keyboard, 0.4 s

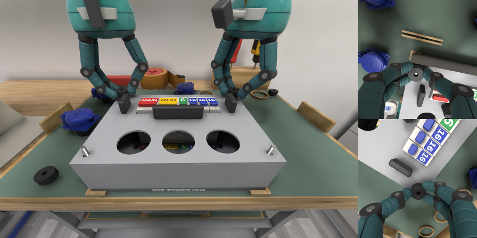R 112 113 250, 1 100 0, -62 0 79, 15, tips 0 -17 145, 12 16 146, -12 15 146. L -112 113 251, 0 100 0, 98 0 18, 15, tips 0 16 145, 12 -15 146, -12 -17 147. Base. Head 0 37. Camera 216, 0 60 80, 100 0 0

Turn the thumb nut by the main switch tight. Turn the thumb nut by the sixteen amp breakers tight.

R> a1 e38 x15 thumb 0 6 -4 index 0 -4 -2 middle 0 -6 -4 L> s1 e38 x15 thumb 0 -7 -4 index 0 6 -3 middle 0 7 -3
